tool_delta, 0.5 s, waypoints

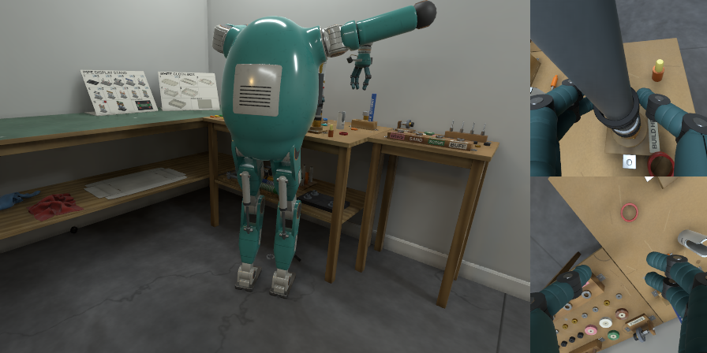R 458 55 1554, 0 100 -1, -30 1 95, 55, tips 0 -37 145, 12 36 147, -12 35 147. L 277 144 1619, 71 57 -41, -61 21 -77, 36, tips 0 26 146, 12 -25 146, -12 -30 147. Base. Camera 1074, 1 32 95, 100 -3 0

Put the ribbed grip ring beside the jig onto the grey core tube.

R500500500500500500501t500500500i500500500m500500500 L467510524500501500485t500495499i500501500m500506499 B500500500
